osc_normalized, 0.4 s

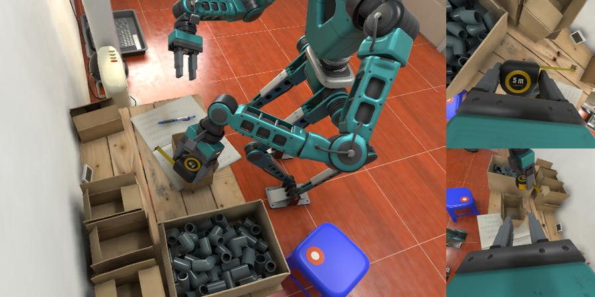R 499 52 267, 8 87 -48, 89 15 43, 34. L 524 331 183, 42 17 -89, 56 -82 11, 77. Camera 570 789 918, -17 -56 -81, -98 17 9

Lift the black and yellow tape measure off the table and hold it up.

[0.271, 0.304, -0.137, -0.296, -0.129, 0.043, 0.27, -0.075, -0.355, 0.067, 0.110, -0.204, -0.372, -0.56]
